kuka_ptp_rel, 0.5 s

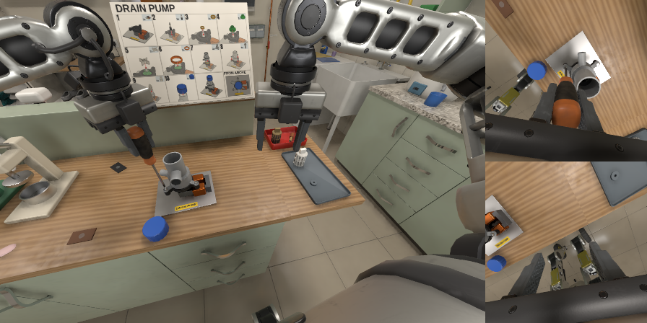R joints 109 54 -88 121 109 -99 92, 353 -197 252, 0 0 -100, -40 -91 0, 68. L joints 99 25 -84 87 -84 100 -80, 474 90 235, 3 2 -100, 60 -80 0, 29. Torso joints 452. Base. Head -20 44. Camera 117 -28 469, 68 -25 -69, -34 -94 0

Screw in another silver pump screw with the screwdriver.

R: PTP_REL {A1 0.07, A2 0.00, A3 0.05, A4 -0.08, A5 0.09, A6 -0.08, A7 -0.05}
L: PTP_REL {A1 4.29, A2 -1.85, A3 -2.49, A4 -5.17, A5 3.71, A6 1.11, A7 37.50}
L: GRIP(0.0)
